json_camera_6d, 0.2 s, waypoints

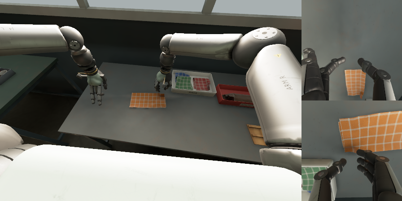R 79 -87 702, -3 55 84, -100 -5 0, 26, tips 0 -23 145, 23 21 147, 0 21 147, -23 21 147. L -294 -63 629, 0 55 84, 13 -83 54, 30, tips 0 25 145, 23 -95 136, 0 -23 147, -23 -102 129. Base. Head 5 56. Camera 1443, 0 -55 -83
{"right": {"position": [0.079, -0.087, 0.702], "rotation": [-0.039, 0.836, -0.548, -0.999, -0.046, 0.000], "gripper": 0.026, "thumb": [0.000, -0.023, 0.145], "index": [0.023, 0.021, 0.147], "middle": [0.000, 0.021, 0.147], "ring": [-0.023, 0.021, 0.147]}, "left": {"position": [-0.294, -0.063, 0.629], "rotation": [-0.992, -0.107, 0.073, 0.129, -0.831, 0.541], "gripper": 0.030, "thumb": [0.000, 0.025, 0.145], "index": [0.023, -0.095, 0.136], "middle": [0.000, -0.023, 0.147], "ring": [-0.023, -0.102, 0.129]}, "base": [0.000, 0.000, 0.000], "head": [0.086, 0.978]}

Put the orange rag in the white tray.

{"right": {"position": [0.036, -0.068, 0.693], "rotation": [-0.030, 0.835, -0.549, -0.999, -0.034, 0.002], "gripper": 0.027, "thumb": [0.000, -0.024, 0.145], "index": [0.023, 0.021, 0.147], "middle": [0.000, 0.022, 0.146], "ring": [-0.023, 0.020, 0.147]}, "left": {"position": [-0.294, -0.062, 0.629], "rotation": [-0.992, -0.106, 0.073, 0.129, -0.831, 0.541], "gripper": 0.030, "thumb": [0.000, 0.025, 0.145], "index": [0.023, -0.100, 0.132], "middle": [0.000, -0.023, 0.147], "ring": [-0.023, -0.103, 0.129]}, "base": [0.000, 0.000, 0.000], "head": [0.086, 0.978]}
